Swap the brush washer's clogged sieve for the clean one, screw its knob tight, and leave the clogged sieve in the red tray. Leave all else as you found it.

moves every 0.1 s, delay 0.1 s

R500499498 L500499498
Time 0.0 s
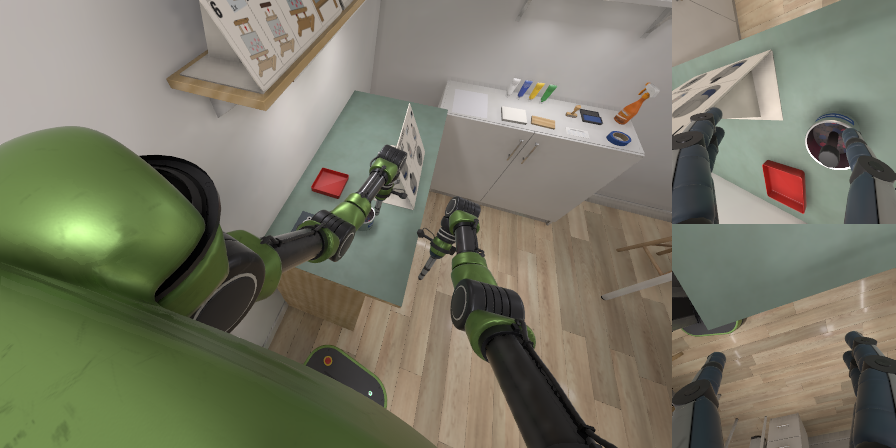C558 R584709347500600500556500583126t500425646i512574647m488574647e571626282 L550696410527588540451548427126t500575645i512426647m488426647e495633328

B501504499
B503515498
L499499500 B505529496
B507542495
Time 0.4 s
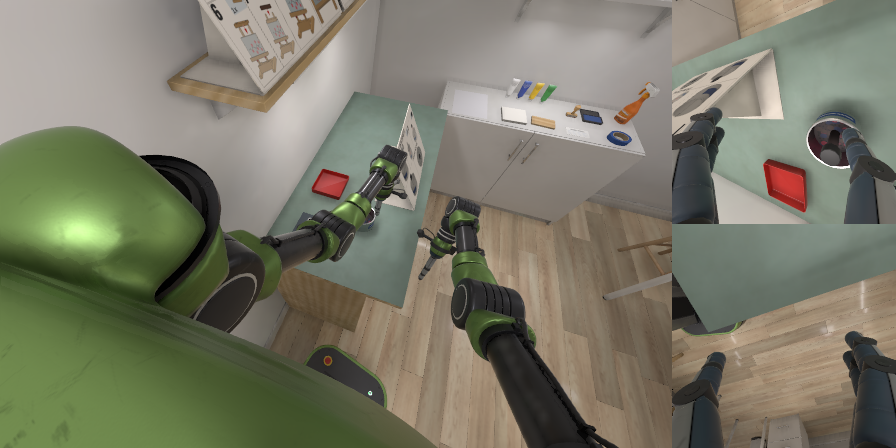C557 R583709348499600500556500583126t500425646i512574647m488574647e570625284 L549695411526588540451548427126t500575645i512426647m488426647e494633329

B508550494
R494498502 B509553494
B509550494
B508542495
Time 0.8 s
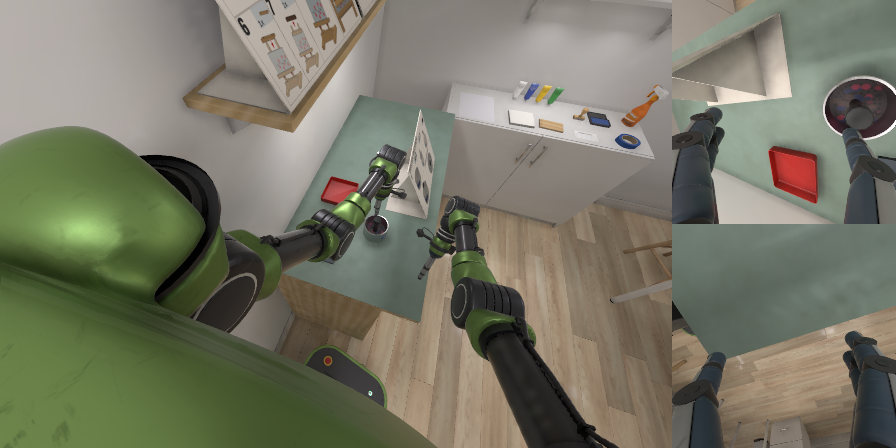C558 R585709347500600500556500583126t500425646i512574647m488574647e574625280 L550696410527588540451548427126t500575645i512426647m488426647e498633326

B505530496
B503515498
hold
hold
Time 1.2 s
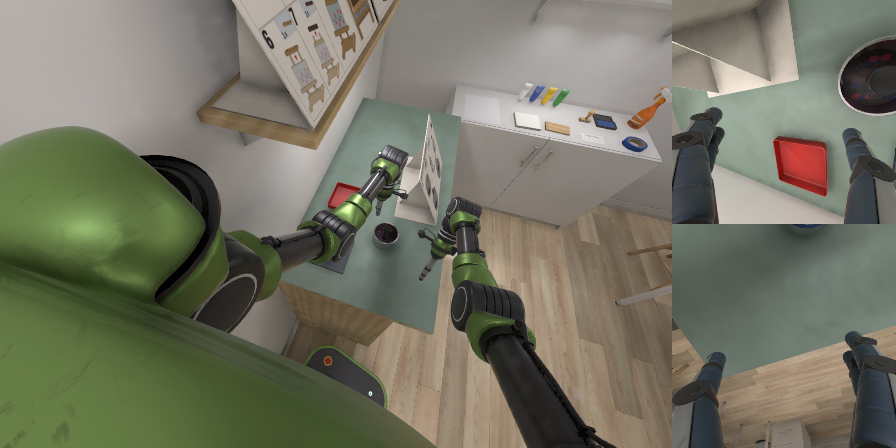C558 R586709345500600499556500583126t500425646i512574647m488574647e573626280 L551696409527588540451548427126t500575645i512426647m488426647e497633326

hold
hold
hold
hold
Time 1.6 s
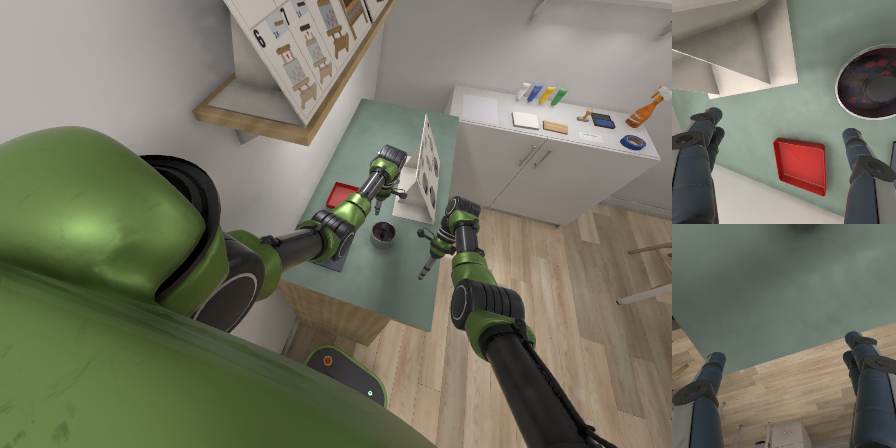C557 R584709347500600500556500583126t500425646i512574647m488574647e570626283 L549696411526588540451548427126t500575645i512426647m488426647e494633329

hold
hold
R501499496
hold
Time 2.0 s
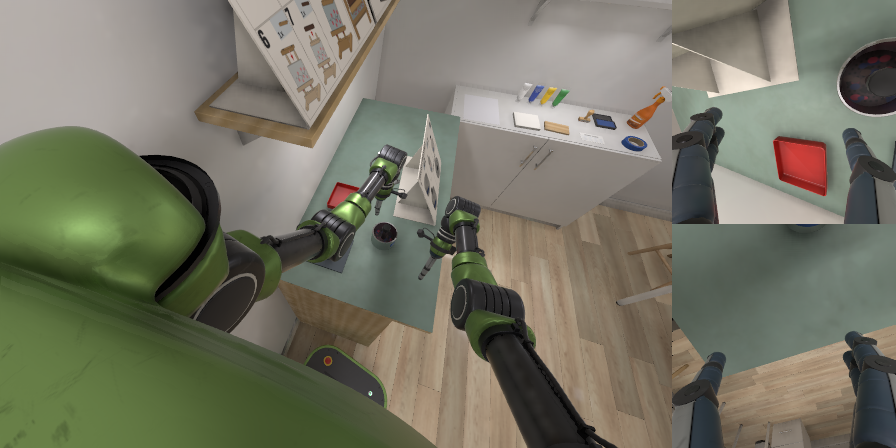C558 R584709347500600500556500583126t500425646i512574647m488574647e571626282 L550696410527588540451548427126t500575645i512426647m488426647e495633328

hold
hold
R496500504505503503500 L499498499499492498500t500495500i500505500m500505500
R493502509509506507500 L500497498498484496500t500488500i500512500m500512500
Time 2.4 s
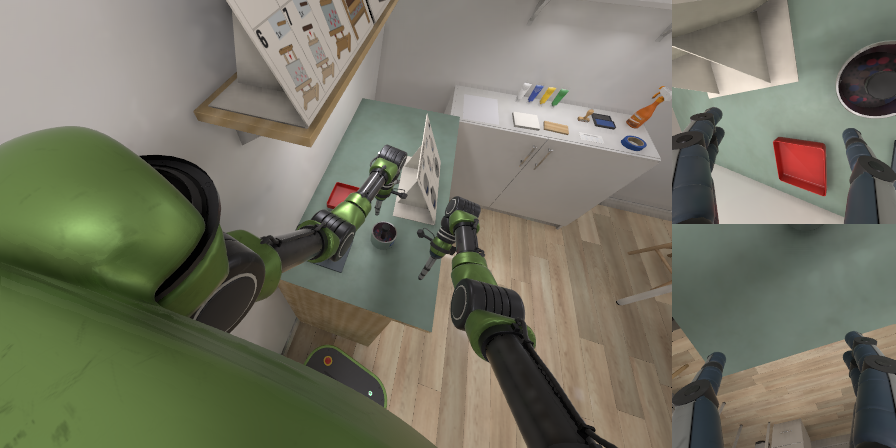C558 R584709347500600500556500583126t500425646i512574647m488574647e571626282 L550696410526588540451548427126t500575645i512426647m488426647e495633329

R492503512513508510500 L501496496497479495500t500488500i500512500m500512500
R492502513514509511500 L501496495496477496500t500489500i500511500m500511500
R492501512514509511500 L500496494496477496500t500489500i500511500m500511500
R491500512514509511500 L500495494495477496500t500489500i500511500m500511500
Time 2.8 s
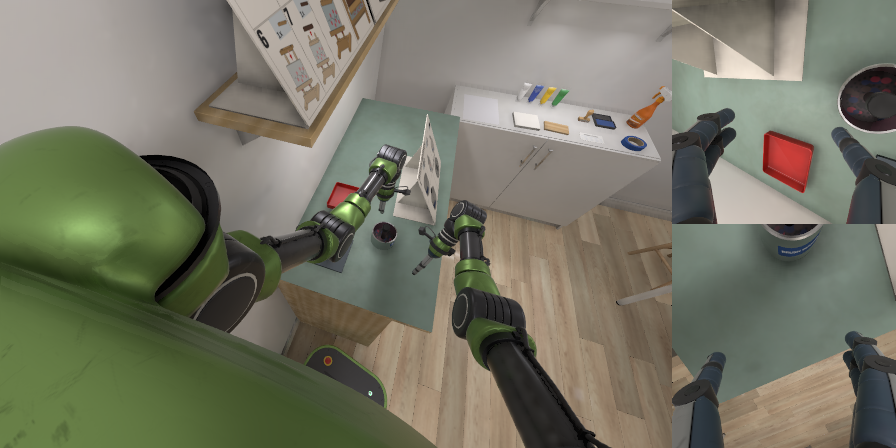C558 R581710352490598514564495577126t500425646i512574647m488574647e572629279 L550695410521588542473547416104t500561646i512440647m488440647e495633328

R491500511514508511500 L499495494495477495500t500489500i500511500m500511500
R491500510515508511500 L499495494494477495500t500489500i500511500m500511500
R490500509515508512500 L499496493494477496500t500489500i500511500m500511500
R490499508514508512500 L500495492494477496500t500489500i500511500m500511500
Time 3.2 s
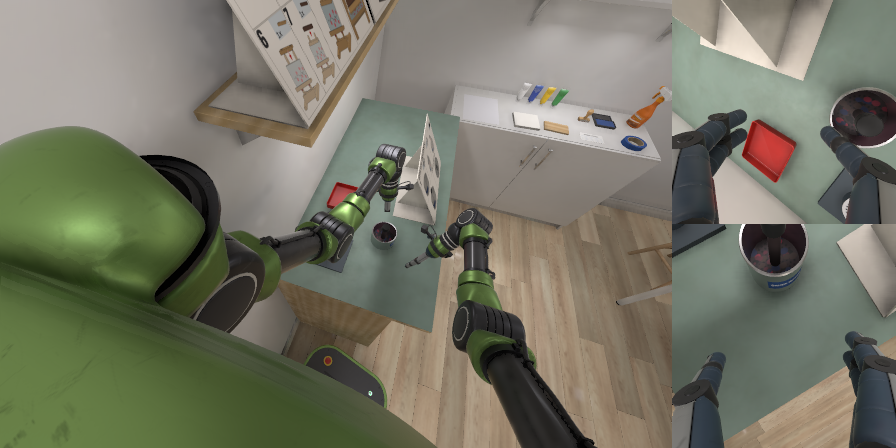C558 R578711357480593532572492569126t500425646i512574647m488574647e573634273 L549694408514590542500542409077t500548646i512453647m488453647e494634328

R490498507514508512500 L500494492493478496500t500498500i500501500m500501500
R490498506515507511500 L500493492493478496500t500490498i500508499m500508499
R489498506515507511500 L499492492493478496500t500499500i500501500m500501500
R489497505515508510500 L499492491493477496500t500490498i500508499m500508499
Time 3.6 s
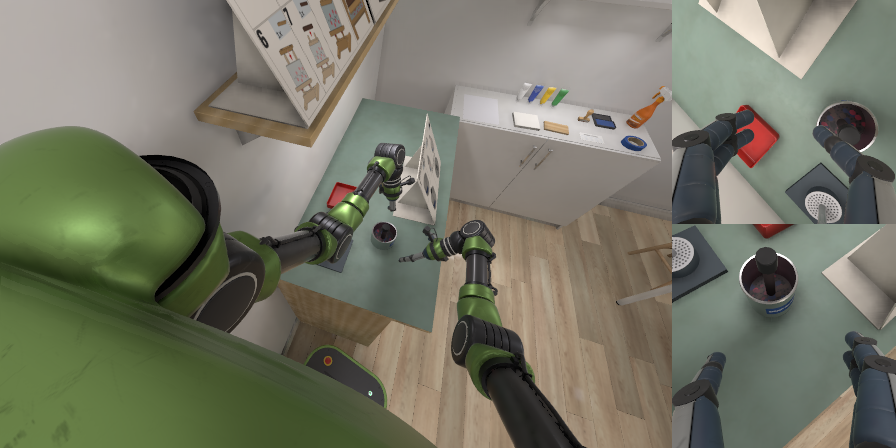C558 R574710360471582549579491561126t500425646i512574647m488574647e572639267 L549692406507593537526534410060t500539645i512461647m488461647e493634328

R489496504515508510500 L499491490493477496500t500499500i500502500m500502500
R489496503515508510500 L500491490492478496500t500493499i500505499m500505499
R488495503516508510500 L500490490492478496500t500502501i500500501m500500501
R488494503516508510500 L500490490492478496500
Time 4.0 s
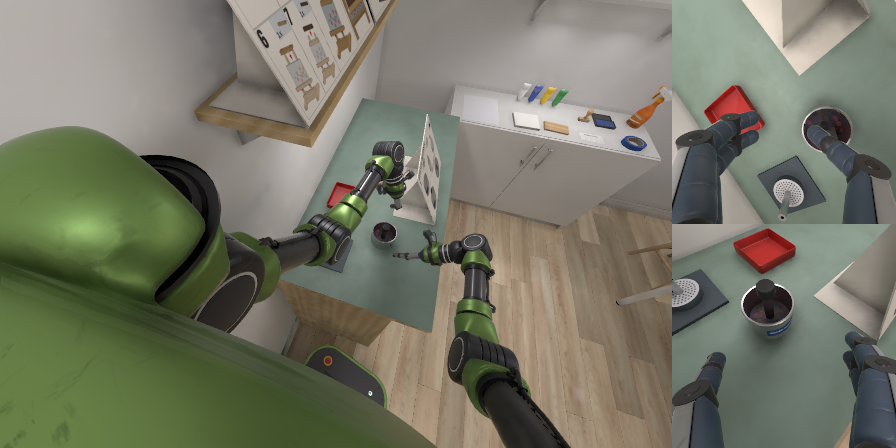C558 R571709362468569565585491552126t500425646i512574647m488574647e571644260 L549689403502595530551525418051t500534645i512466646m488466646e492635327

R487493502515509509500 L500489489492477496500i500499501m500499501
R487491502515509509500 L500489488492477496500
R485491501515510508500 L500488486492478497500
R484489501516510508500 L499487485492478497500
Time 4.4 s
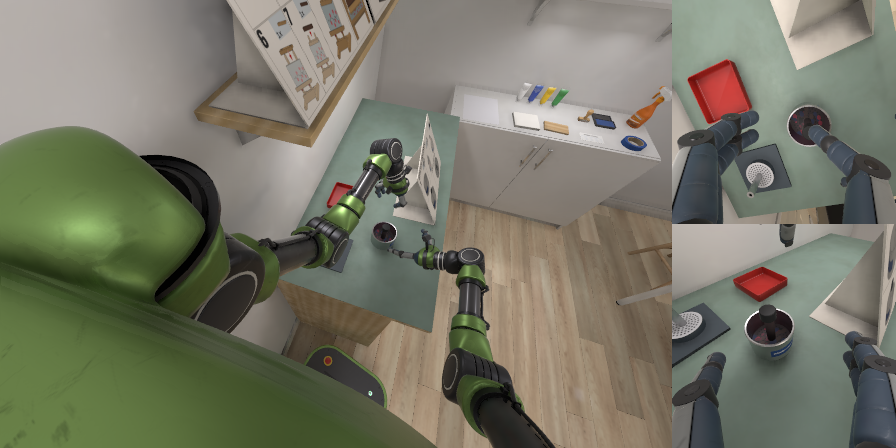C558 R566706364469553579591492541126t500425646i512574647m488574647e567648252 L549686399499598521573515433054t500536646i512465647m488465647e491637326

R482488500515511508500 L499487484492478498500
R480487500515511508500 L499486483492477497500
R478485499514512507500 L499486482492478498500
R476485498513512507500 L499486480492478497500
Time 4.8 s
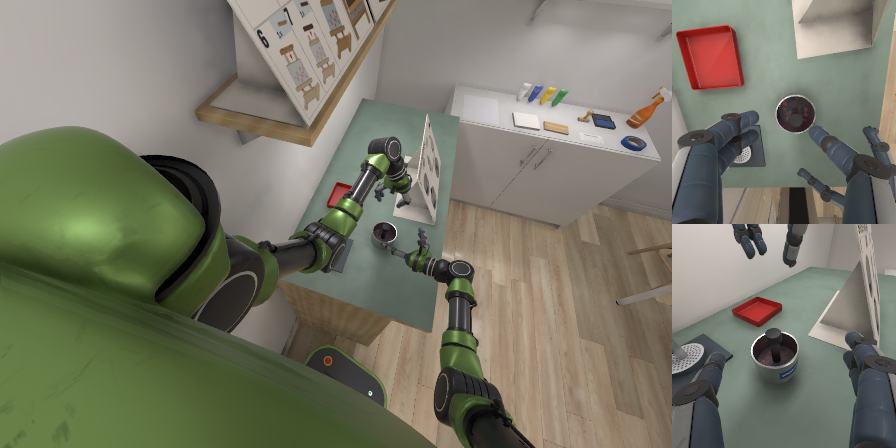C558 R560702365476535590596495528126t500425646i512574647m488574647e563652244 L549682394498599511588507454055t500536646i512465647m488465647e489639324

R478486497511511506500 L500486479492479498500
R482488496509509506500 L500486480493481498500
R489492497 L500490486495487498500
hold
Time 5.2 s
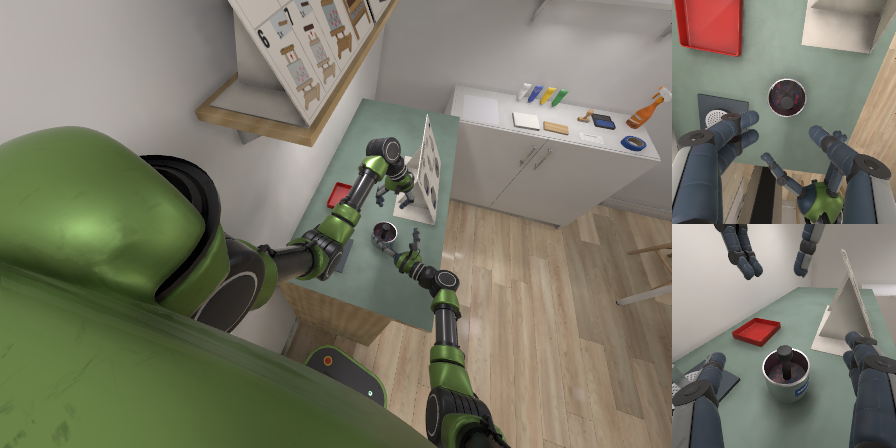C558 R554697365485522596599499515126t500425646i512574647m488574647e558655236 L549677387499600502597501476055t500536646i512465647m488465647e488642320

hold
R499500499
hold
hold
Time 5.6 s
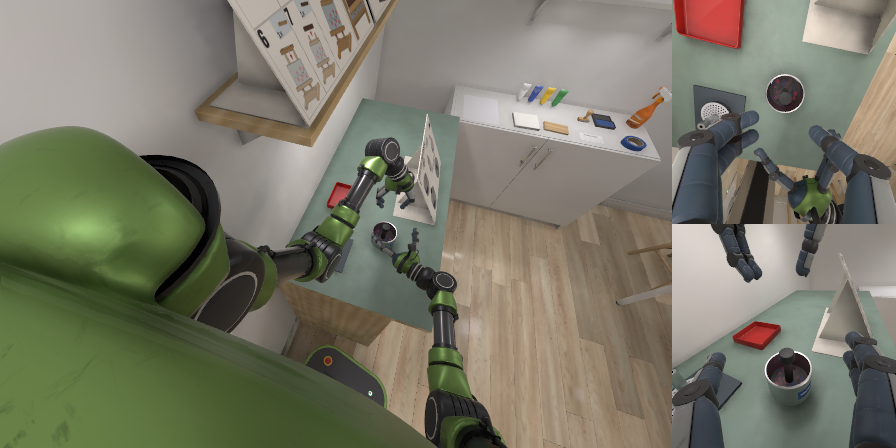C558 R553697365486521597599500514126t500425646i512574647m488574647e557655235 L549677386500600500598500479055t500536646i512465647m488465647e487643319

hold
hold
R499498497 L499499497
hold
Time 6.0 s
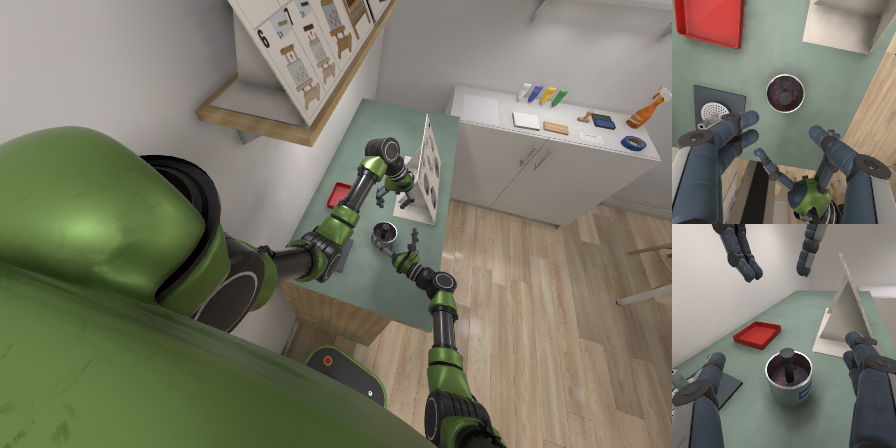C558 R553697365486521597599500514126t500425646i512574647m488574647e557655235 L549676386500600500598500479055t500536646i512465647m488465647e487643319

hold
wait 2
R500502499e500503501 L500502499e501502502
R500509499e500510501 L500509499e501509502
R500518499e500519501 L499518499e501518502
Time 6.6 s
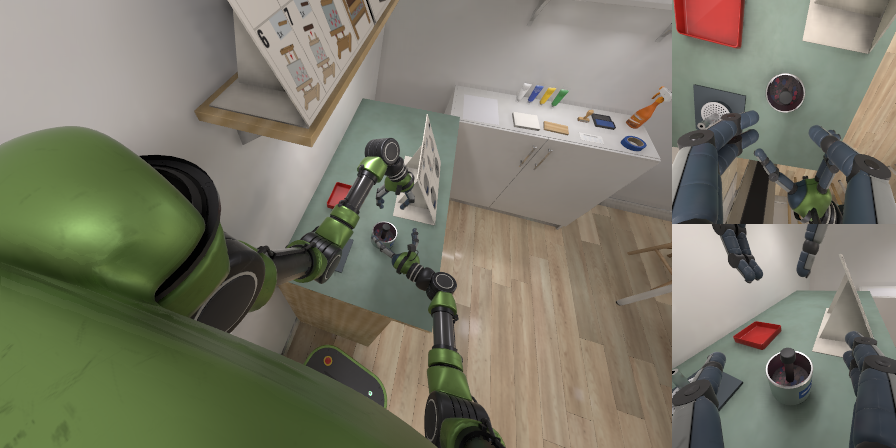C558 R553697365486521597599500514126t500425646i512574647m488574647e557656234 L549676386500600500598500479055t500536646i512465647m488465647e487643319

R500526499e500524502 L499526499e501524501
R500532499e501526504 L499532499e500526500
R500531499e501526503 L500530499e501526501
R500529499e501526503 L500529499e501526501
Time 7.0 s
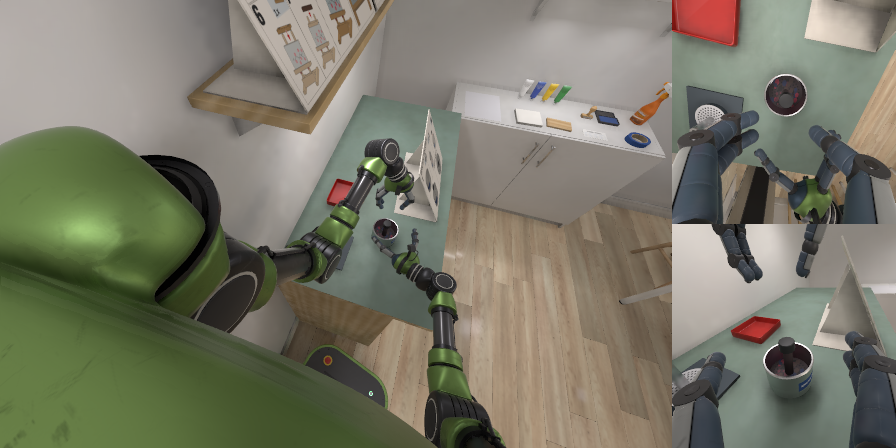C558 R553697365486521597599500514126t500425646i512574647m488574647e557656235 L549677386500600500598500479055t500536646i512465647m488465647e487643319

R499525499e500526501 L500525499e501525501
R499525499e500526501 L500525498e501525501
R499525499e500526501 L500525498e501525501
R500525499e500526501 L500525498e501525501
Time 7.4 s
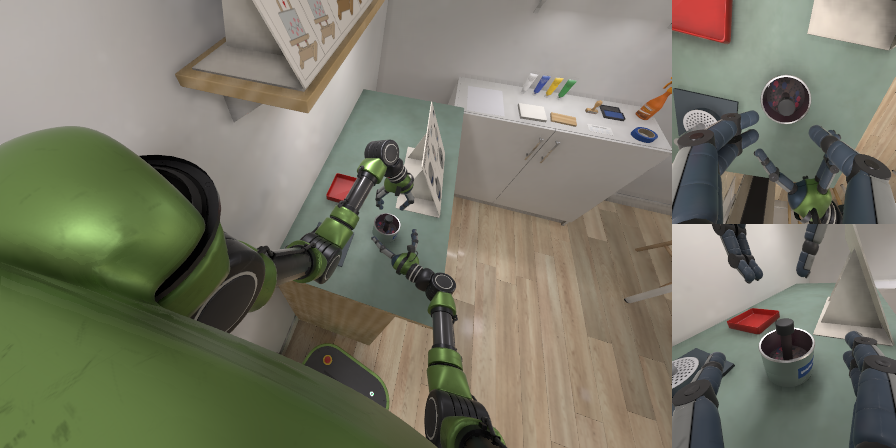C558 R553698365486521597599500514126t500425646i512574647m488574647e557655235 L549678386500600500598500479055t500536646i512465647m488465647e487643318

R500523499e500526500 L500523499e501525502
R500517499e500525499 L499517499e502523503
R500510499 L499509499
hold
